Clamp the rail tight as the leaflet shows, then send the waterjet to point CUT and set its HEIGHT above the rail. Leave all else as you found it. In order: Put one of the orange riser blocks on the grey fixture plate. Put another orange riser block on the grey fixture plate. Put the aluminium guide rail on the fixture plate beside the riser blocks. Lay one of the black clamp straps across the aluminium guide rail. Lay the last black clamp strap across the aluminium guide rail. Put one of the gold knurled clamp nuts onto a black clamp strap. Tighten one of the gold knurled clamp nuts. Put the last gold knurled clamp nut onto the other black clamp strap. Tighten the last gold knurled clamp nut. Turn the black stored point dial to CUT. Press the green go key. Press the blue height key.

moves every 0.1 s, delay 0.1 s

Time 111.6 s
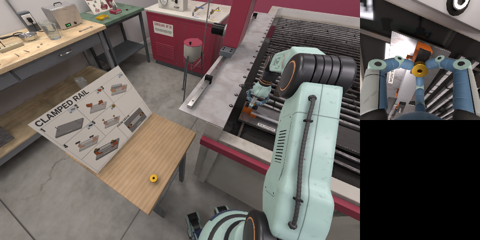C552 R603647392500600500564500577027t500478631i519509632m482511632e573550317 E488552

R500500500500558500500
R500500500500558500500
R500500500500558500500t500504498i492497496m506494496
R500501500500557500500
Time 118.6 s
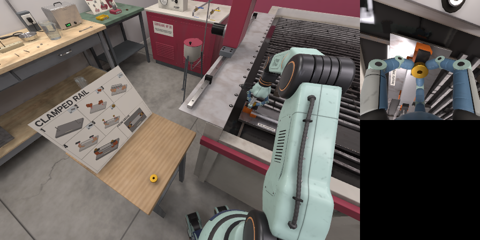C552 R603648392500600500577500564026t500478632i518510632m482511632e573550318 E488552

R500499500500559500500
R499499500500559500500m508494495
R500500500500558500500
R500500500500558500500
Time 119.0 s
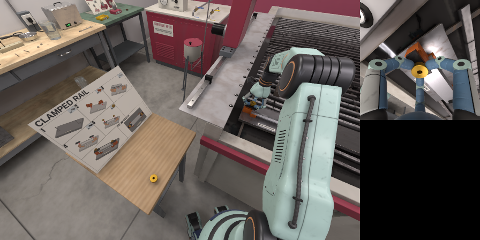C552 R603648392500600500600500491027t500478632i518510632m482511632e573550318 E488552

R499499500500559500500
R499499500500560500500
R500500500500559500500
R500500500500558500500
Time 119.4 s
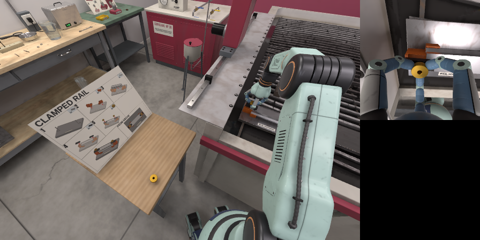C552 R603648392500600500546500411026t500478632i518510632m482510632e573550318 E488552

R500499500500554500500
R500499500500534500500
R500500500500513500500
hold
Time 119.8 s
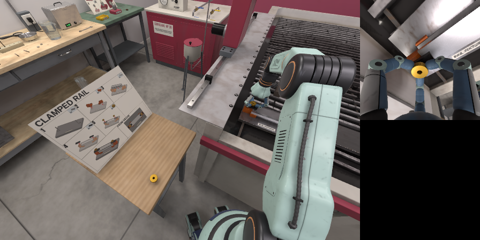C552 R603648391500600500485500401026t500478632i518510632m482510632e573550318 E488552

hold
R500499500500499500500t500503498i493497496m506495496
Rt500501500i498499499m502498499
R500500501500498500500t500499500i501500500m499501500
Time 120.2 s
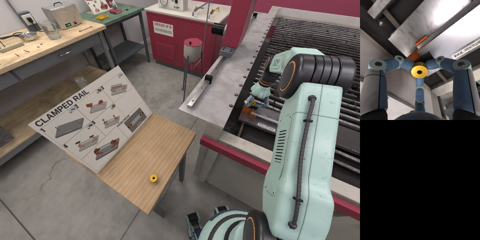C552 R603648391500600500485500401027t500478632i518510632m482510632e573550318 E488552

R500500501500493500500t500497500i503502500m498502500
R500500500500474500500t500495500i504502500m497502500
R500500500500453499500t500496500
R500500500500443499500t500498500m497501500
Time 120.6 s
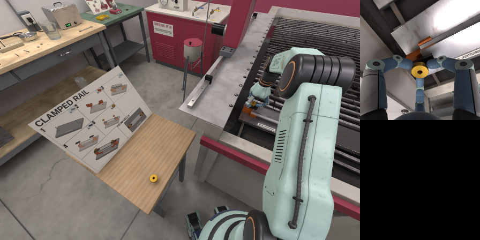C552 R603648392500600500513500401034t500474632i521512632m479512633e573550318 E488552

R500500500500442500500m498501500
R500500500500441500500i501501500
R500500500500441500500
R500499500500441500500
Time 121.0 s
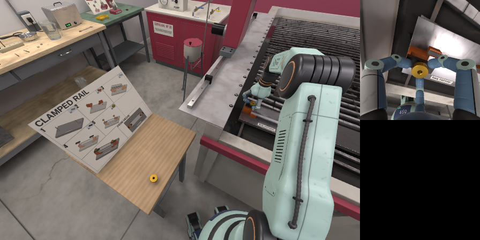C552 R603648392500600500585500447037t500473632i523513632m477513633e573550318 E488552

R500500500500441500500
R500500500500441500500
R500500500500441500500
R500500500500441500500
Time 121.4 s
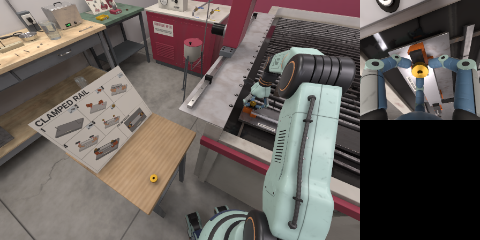C552 R603648392500600500595500532038t500473632i523514632m477513633e573550318 E488552

R500500500500441500500
R500500500500441500500
R500500500500441500500
R500500500500442500500
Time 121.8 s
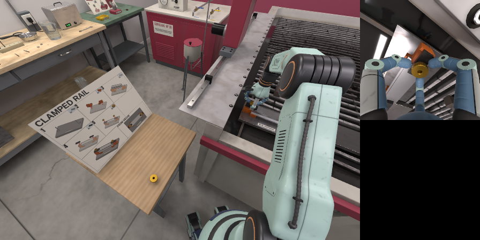C552 R603648392500600500545500590038t500473632i523514632m477513633e573550318 E488552

R500500500500442500500
R500499500500441500500
R500499500500440499500
R500500500501441499500
